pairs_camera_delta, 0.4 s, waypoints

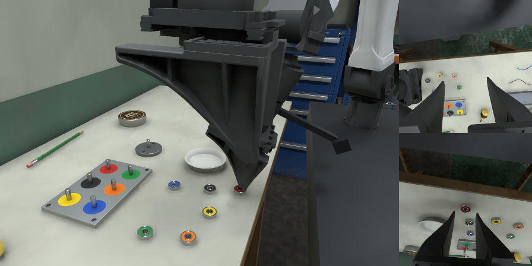R 81 74 483, -39 77 50, -30 41 -86, 37. L 50 -4 241, -3 91 41, -36 37 -86, 75. Camera 302, 1 -91 -42

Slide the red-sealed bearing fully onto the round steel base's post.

R: position x=-2 y=+8 z=+7 rotation rx=+0.0 ry=+0.5 rz=+0.4 grip=+1 | L: position x=+0 y=+0 z=+0 rotation rx=+0.1 ry=-0.1 rz=+0.0
